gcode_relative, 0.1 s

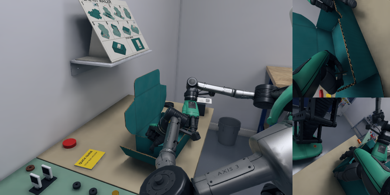R 474 -122 29, 3 13 -99, -64 77 8, 73, tips 18 29 127, 21 89 128, 4 147 109, -11 46 115, -21 39 97. L 514 112 24, 32 38 -87, -60 79 13, 0, tips 10 -35 108, 20 -48 107, 6 -46 63, -10 -44 55, -22 -42 51. Base. Camera 66 636 521, 63 -69 -37, -74 -68 1

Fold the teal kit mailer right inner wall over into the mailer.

T1 G91 G1 X0.0 Y0.0 Z0.0 A0.0 B0.0 C0.0 S57.4
T1 M100 (ring) 0.0 -1.0 -1.0
T2 G91 G1 X0.0 Y0.0 Z0.0 A0.0 B0.0 C0.0 S0.4
